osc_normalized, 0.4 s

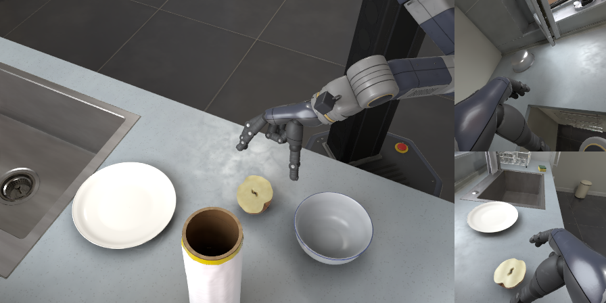R 292 -542 101, 29 -41 -86, -84 -54 -2, 96, tips 15 -12 123, 24 105 124, 6 106 125, -10 40 67, -22 39 60. L 418 -53 314, 5 -11 -99, -98 17 -7, 96, tips 15 12 123, 21 -106 124, 4 -106 125, -13 -107 122, -28 -104 102. Camera 805 -799 822, -60 21 -78, 32 95 0

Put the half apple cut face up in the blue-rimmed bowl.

[0.075, -0.106, -0.257, 0.000, 0.000, 0.000, -0.94, 0.000, 0.015, 0.003, 0.000, -0.016, 0.003, 0.000, -0.016, 0.000, 0.000, 0.000, 0.000, 0.000, 0.000, 0.000, 0.000, 0.000, 0.000, 0.000, 0.000, 0.000, -1.00, 0.000, 0.000, 0.000, 0.000, 0.000, 0.000, 0.000, 0.000, 0.000, 0.000, 0.000, 0.000, 0.000, 0.000, 0.000]
